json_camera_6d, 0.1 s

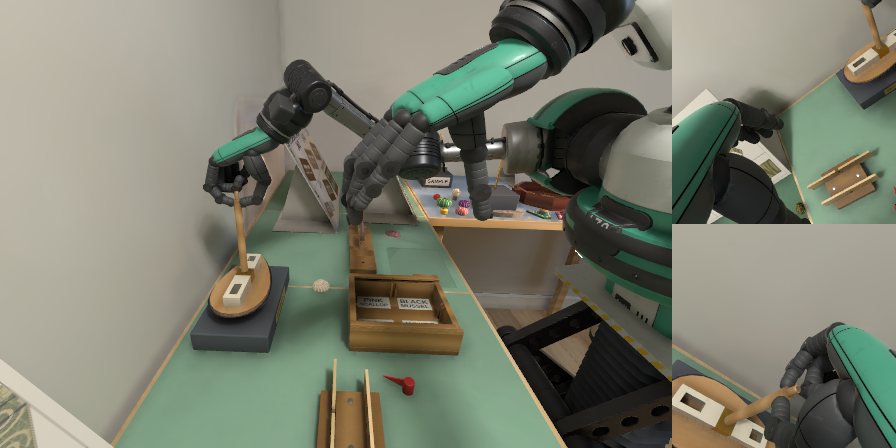R -164 -27 526, -9 91 41, -100 -9 -2, 1, tips 19 34 106, 18 57 108, 7 44 73, -10 41 65, -22 40 58. L 77 -17 294, -3 91 41, 100 4 -2, 96, tips 15 12 123, 21 -106 124, 4 -106 125, -13 -107 122, -28 -104 102. Camera 406, 3 -91 -41
{"right": {"position": [-0.164, -0.027, 0.526], "rotation": [-0.023, 0.407, -0.913, -0.995, -0.094, -0.017], "gripper": 0.001, "thumb": [0.019, 0.034, 0.106], "index": [0.018, 0.057, 0.108], "middle": [0.007, 0.044, 0.073], "ring": [-0.010, 0.041, 0.065], "little": [-0.022, 0.040, 0.058]}, "left": {"position": [0.077, -0.017, 0.294], "rotation": [0.029, -0.408, 0.912, 0.999, 0.037, -0.015], "gripper": 0.096, "thumb": [0.015, 0.012, 0.123], "index": [0.021, -0.106, 0.124], "middle": [0.004, -0.106, 0.125], "ring": [-0.013, -0.107, 0.122], "little": [-0.028, -0.104, 0.102]}}

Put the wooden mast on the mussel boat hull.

{"right": {"position": [-0.164, -0.027, 0.526], "rotation": [-0.023, 0.408, -0.913, -0.995, -0.093, -0.017], "gripper": 0.005, "thumb": [0.021, 0.032, 0.106], "index": [0.018, 0.062, 0.108], "middle": [0.006, 0.044, 0.073], "ring": [-0.010, 0.041, 0.064], "little": [-0.022, 0.040, 0.057]}, "left": {"position": [0.077, -0.017, 0.293], "rotation": [0.029, -0.409, 0.912, 0.999, 0.037, -0.015], "gripper": 0.096, "thumb": [0.015, 0.012, 0.123], "index": [0.021, -0.106, 0.124], "middle": [0.004, -0.106, 0.125], "ring": [-0.013, -0.107, 0.122], "little": [-0.028, -0.104, 0.102]}}
